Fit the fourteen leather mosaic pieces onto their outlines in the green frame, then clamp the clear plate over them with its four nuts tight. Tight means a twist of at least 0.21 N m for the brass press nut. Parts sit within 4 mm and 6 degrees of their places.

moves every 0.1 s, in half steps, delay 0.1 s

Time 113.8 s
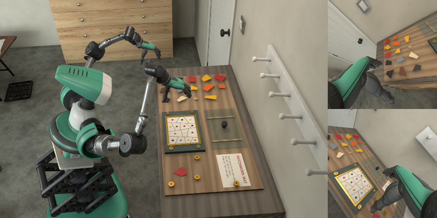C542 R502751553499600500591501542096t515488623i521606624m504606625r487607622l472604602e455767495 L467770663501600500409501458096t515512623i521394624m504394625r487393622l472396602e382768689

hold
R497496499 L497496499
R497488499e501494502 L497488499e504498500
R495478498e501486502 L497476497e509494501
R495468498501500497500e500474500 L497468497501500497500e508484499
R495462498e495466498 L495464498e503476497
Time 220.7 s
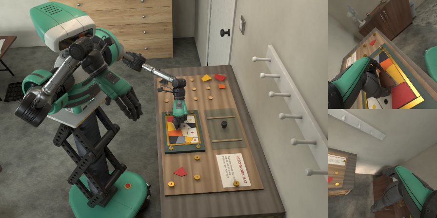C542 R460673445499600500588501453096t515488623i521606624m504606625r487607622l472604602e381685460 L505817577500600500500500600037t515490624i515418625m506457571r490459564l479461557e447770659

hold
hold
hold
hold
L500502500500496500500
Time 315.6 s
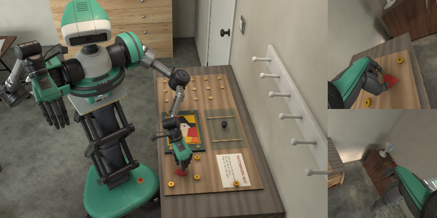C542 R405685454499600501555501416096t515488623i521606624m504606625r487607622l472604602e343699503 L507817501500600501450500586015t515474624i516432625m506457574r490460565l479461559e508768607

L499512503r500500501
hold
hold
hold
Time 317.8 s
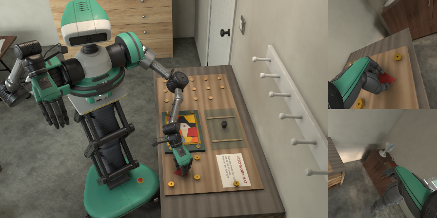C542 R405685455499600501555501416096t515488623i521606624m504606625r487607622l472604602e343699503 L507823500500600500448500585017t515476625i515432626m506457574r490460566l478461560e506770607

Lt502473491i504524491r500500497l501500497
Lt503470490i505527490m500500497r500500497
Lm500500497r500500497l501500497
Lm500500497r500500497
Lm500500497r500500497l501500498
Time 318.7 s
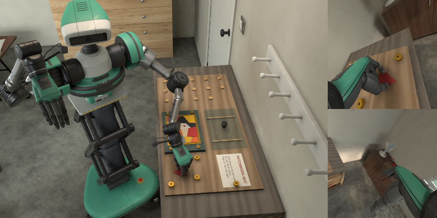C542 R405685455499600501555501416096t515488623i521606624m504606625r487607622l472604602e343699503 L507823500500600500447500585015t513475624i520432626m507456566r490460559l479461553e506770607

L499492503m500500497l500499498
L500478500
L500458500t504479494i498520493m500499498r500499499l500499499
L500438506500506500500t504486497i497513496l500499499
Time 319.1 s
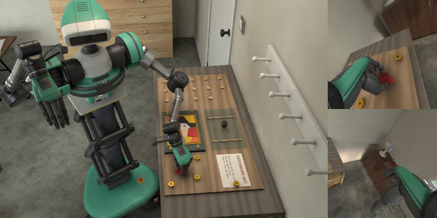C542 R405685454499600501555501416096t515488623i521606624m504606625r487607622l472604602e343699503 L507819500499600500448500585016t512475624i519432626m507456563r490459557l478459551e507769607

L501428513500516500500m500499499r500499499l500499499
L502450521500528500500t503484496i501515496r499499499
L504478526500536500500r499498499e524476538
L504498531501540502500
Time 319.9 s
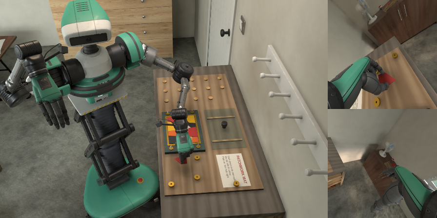C542 R405685454499600501555501416096t515488623i521606624m504606625r487607622l472604602e343699503 L508809511500600500492500600017t515475625i516432626m507455562r490457556l478458551e514761620

L504500533500540500500t501484496i501515496
L504500531501542502500t501486496i501514496
L504500531501542502500
L502500532501542502500
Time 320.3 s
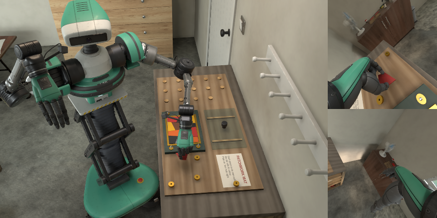C542 R405685455499600501555501416096t515488623i521606624m504606625r487607622l472604602e343699503 L509809517500600500518500598017t515475625i514432626m507455562r490457556l478458551e516759625

L503498533500542500500
L503500533500542500500
L504500531500542500500
L504500531500542500500
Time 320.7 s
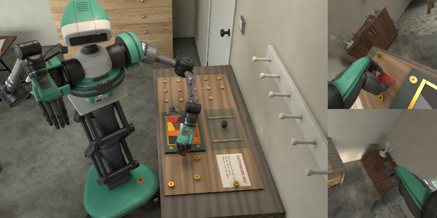C542 R405685455499600501555501416096t515488623i521606624m504606625r487607622l472604602e343699503 L509809524500600500549500587017t515476625i515432626m507455562r490457556l478458551e516758627

L504498531500542500500
L503500533501542502500
L503500533501542502500
L502500532500540500500t501484496i502515496
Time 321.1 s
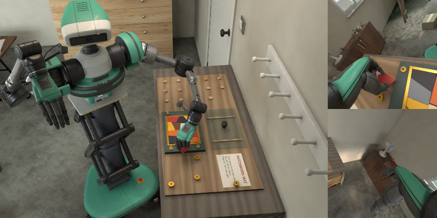C542 R405685454499600501555501416096t515488623i521606624m504606625r487607622l472604602e343699503 L510809531499600500573501569017t515476624i515432626m507455562r490457556l478458551e516758627

L504498531500540500500t501485497i502513497
L504498531500542500500
L504500531501542502500e502492488
L502500532503542501500t502483496i503516495
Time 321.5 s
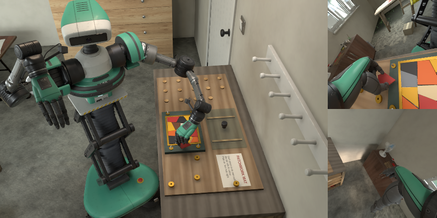C542 R405685455499600501555501416096t515488623i521606624m504606625r487607622l472604602e343699503 L511809536500600499588501548016t515475625i515432626m507455562r490457556l478458551e516758626

L502498532502540499500t501486496i502514496
L502500532500540500500t501485496i502515496
L504500531500542500500t501486496i501514496
L504500533500542500500
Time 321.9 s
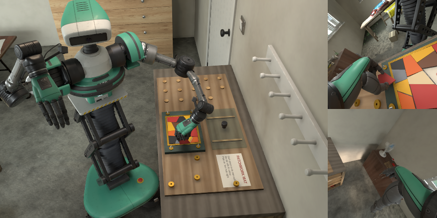C542 R405685454499600501555501416096t515488623i521606624m504606625r487607622l472604602e343699503 L511809543500600500598501520017t515475625i515432626m507455562r490457556l478458551e516757624

L504500533500542500500t501484496i502515496
L502498532502540499500t501485497i502514497
L502498532503540501500t501484496i502515496
L502498532501542502500t501486497i502514497
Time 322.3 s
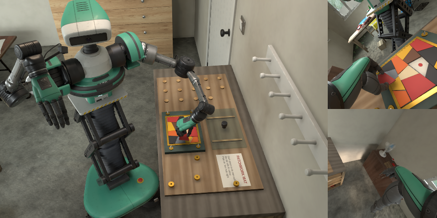C542 R405685454499600501555501416096t515488623i521606624m504606625r487607622l472604602e343699503 L512809549500600500600500491017t515475625i514432626m507455562r490457556l478458551e516757623

L502500532500542500500i502514496
L502500532500540500500
L504500531500540500500
L504498531500542500500e505486502
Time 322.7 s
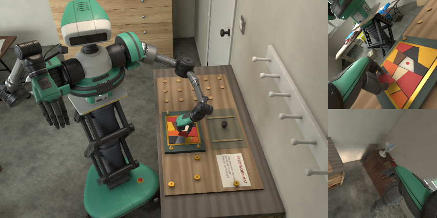C542 R405685454499600501555501416096t515488623i521606624m504606625r487607622l472604602e343699503 L513809556499600499593500462017t515475625i515432626m507455562r490457556l478458551e517756623

L502498532502542499500e510476503
L503498533502540499500e511468506
L502500532501540502500e509474507
L504498531501540502500e507474508
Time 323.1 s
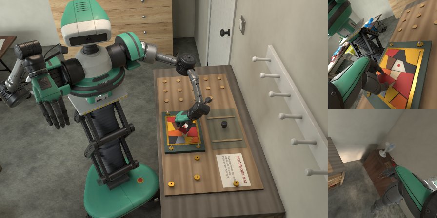C542 R405685454499600501555501416096t515488623i521606624m504606625r487607622l472604602e343699503 L514809563500600500575500434017t515475625i515432626m507455562r490457556l478458551e519751625

L502500532501542502500e506478509
L504498533500542500500e506474510
L503500533500540500500e505478513
L502500532500540500500
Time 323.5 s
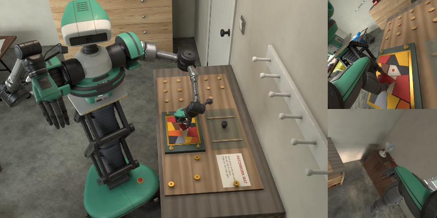C542 R405685454499600501555501416096t515488623i521606624m504606625r487607622l472604602e343699503 L515809570500600500552500415017t515475625i515432626m507455562r490457556l478458551e520746627

L502498532500540500500
L502500532500540500500e502486516
L503502529500536500500t501484496i502515496e503480518
L502506521500528500500e502488510
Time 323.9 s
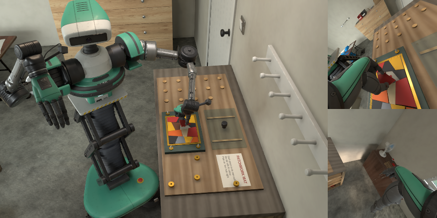C542 R405685455499600501555501416096t515488623i521606624m504606625r487607622l472604602e343699503 L515809576500600500529500404017t515475625i515432626m507455562r490457556l478458551e520743631

L501514514503518501500t501485496i502513496e500500504
L499518507503510501500e499504498
L501516502
hold
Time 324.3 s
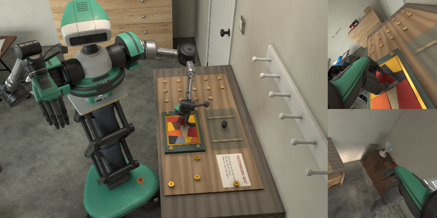C542 R405685455499600501555501416096t515488623i521606624m504606625r487607622l472604602e343699503 L515812578499600501517501401017t515475625i515432626m507455562r490457556l478458551e520743631

hold
hold
hold
hold
L499506498500502494500
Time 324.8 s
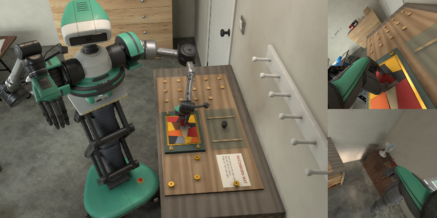C542 R405685455499600501555501416096t515488623i521606624m504606625r487607622l472604602e343699503 L515813578499600501517501402017t515475625i514432626m507455562r490457556l478458551e520743631

L497512499499506487500
L497518499500512485500
L500518500502514484500
L500516500502510484500
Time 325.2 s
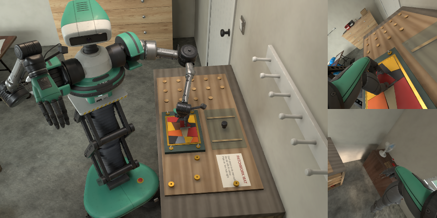C542 R405685454499600501555501416096t515488623i521606624m504606625r487607622l472604602e343699503 L516817578511599501509500400017t515475625i514432626m507455562r490457556l478458551e520744630

L498512501500506485500e501498491
L497506499498504490500
hold
hold
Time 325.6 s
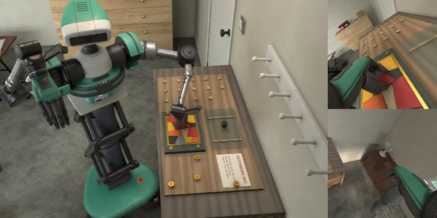C542 R405685455499600501555501416096t515488623i521606624m504606625r487607622l472604602e343699503 L516818578517599500507499400017t515475625i514431626m507455562r490457556l478458551e520744629

hold
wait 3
L501500502502500499500
hold
hold
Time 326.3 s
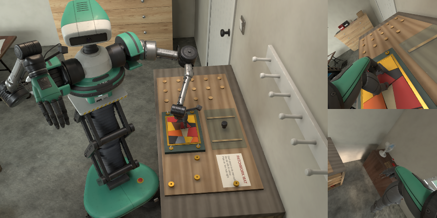C542 R405685454499600501555501416096t515488623i521606624m504606625r487607622l472604602e343699503 L516818578517599501507499400017t515475625i514432625m507455562r490457556l478458551e520744628

hold
Lt501487497i502512497m500500501r500500501l500500501
Lt501493498i502507498m500501505r500500503
Lt500500499i500500499m500499508r500502507l501502505
Lt500502500i500498500m500501509r500502508l501503507
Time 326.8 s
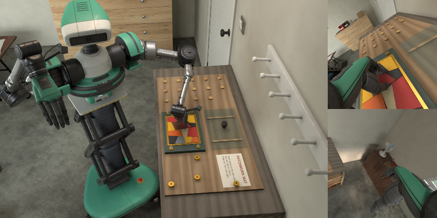C542 R405685454499600501555501416096t515488623i521606624m504606625r487607622l472604602e343699503 L516818578517599501507499400017t515475625i515431625m507456565r490457558l478458552e520744628

Lm500501507l501502506
Lr500501503l500500504
Lr500500502l500500502
Lr500500501
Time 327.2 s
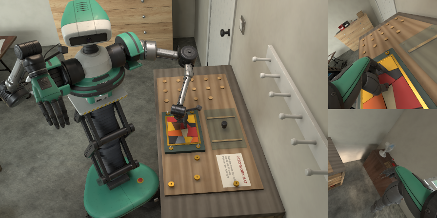C542 R405685454499600501555501416096t515488623i521606624m504606625r487607622l472604602e343699503 L516818578517599501507499400019t515477625i515429625m507457574r490460566l478461559e520744628

hold
hold
L507500497500500504500
L515500494499500509500
L523502488499500513500
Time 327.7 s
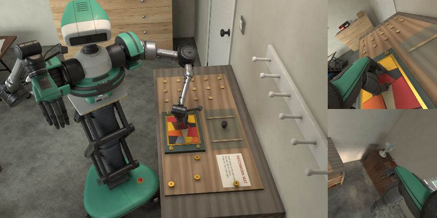C542 R405685455499600501555501416096t515488623i521606624m504606625r487607622l472604602e343699503 L517818577514599500507499400019t515477625i515429625m507457574r490459566l478461560e520744628

L531502485499500513500
L529502486498500512500
L523500488500500511500
L514500492500500511500
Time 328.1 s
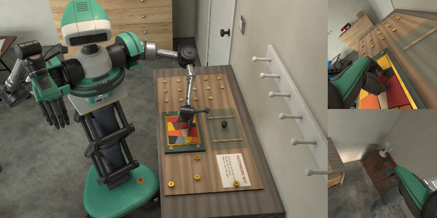C542 R405685454499600501555501416096t515488623i521606624m504606625r487607622l472604602e343699503 L522819574505600500507500400019t515477625i515429625m507457574r490459566l478461560e520744627

L509500494500500511500
L506500498
L502500499499500503500
hold
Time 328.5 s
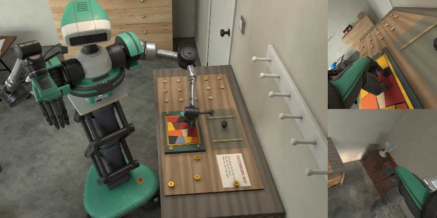C542 R405685454499600501555501416096t515488623i521606624m504606625r487607622l472604602e343699503 L523819574500600500507500400019t515477625i515429625m507457574r490459566l478461560e520744626

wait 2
L498500501
L497500499
L494500496
L493500494
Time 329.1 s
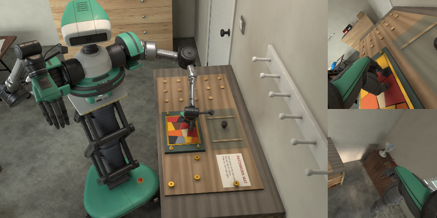C542 R405685455499600501555501416096t515488623i521606624m504606625r487607622l472604602e343699503 L523819573500600500507500400019t515477625i515429625m507457574r490459566l478461560e520745626

L494498496
L495498498
hold
hold
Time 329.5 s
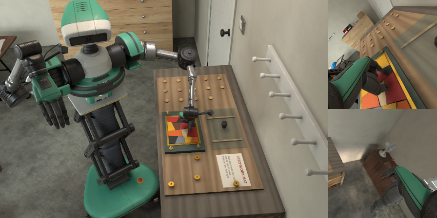C542 R405685454499600501555501416096t515488623i521606624m504606625r487607622l472604602e343699503 L522819573500600500507500400019t515477625i515429625m507457574r490459566l478461560e520745625

L500500500
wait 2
L500494500
L496486501
L486484508
L476486514
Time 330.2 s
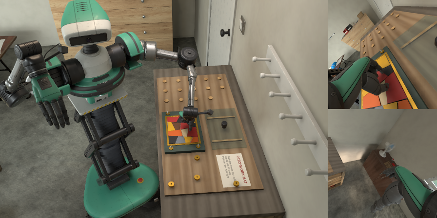C542 R405685454499600501555501416096t515488623i521606624m504606625r487607622l472604602e343699503 L521817573500600500507500400019t515477625i515429625m507457574r490459566l478461560e520744626

L473492517
L476496516
L483500511
L488500507
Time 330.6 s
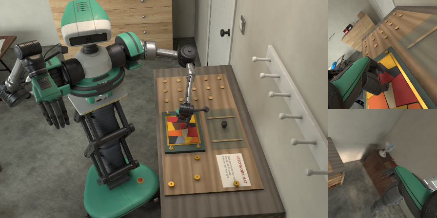C542 R405685455499600501555501416096t515488623i521606624m504606625r487607622l472604602e343699503 L516816576500600499507500400019t515477625i515429625m507457574r490459566l478461560e520744629

hold
hold
hold
hold
hold
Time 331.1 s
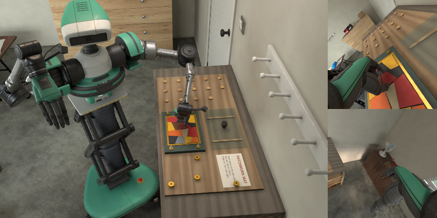C542 R405685455499600501555501416096t515488623i521606624m504606625r487607622l472604602e343699503 L515816577500600500507500400019t515477625i515429625m507457574r490459566l478461560e520744630

R500494500 L498496501
R498482501e501484502 L500484500e497496503
R499466503e499468503 L500466500e492490507
R500450504e498452505 L500450500e490478508
R499444503e503446507 L499444503e490472506
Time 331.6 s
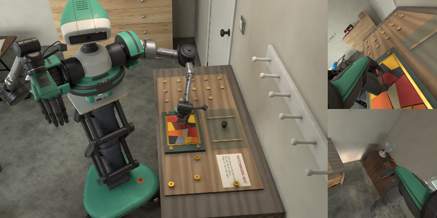C542 R405680455500600501555501416096t515488623i521606624m504606625r487607622l472604602e344693504 L515811576499600500507500400019t515477625i515429625m507457574r490459566l478461560e519742631

R500446500e505446507 L498446501e493468505
R502452499e502450506 L500452500e494462502
R501458497e499456503 L500458500e496458500
R501456497e499454503 L502456499e497454499
